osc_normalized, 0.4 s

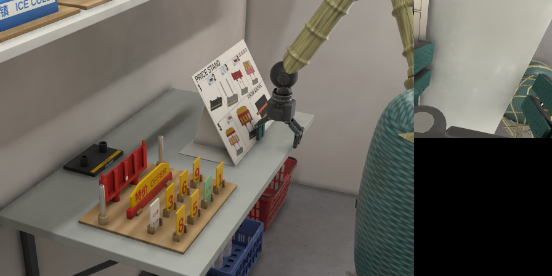R 557 -380 6, 0 1 -100, -100 -7 0, 112. Base. Camera -29 1239 866, 42 -79 -45, -88 -47 2

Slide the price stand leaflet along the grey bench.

[0.104, 0.007, 0.000, 0.000, 0.000, 0.000, -1.00, 0.000, 0.000, 0.000]
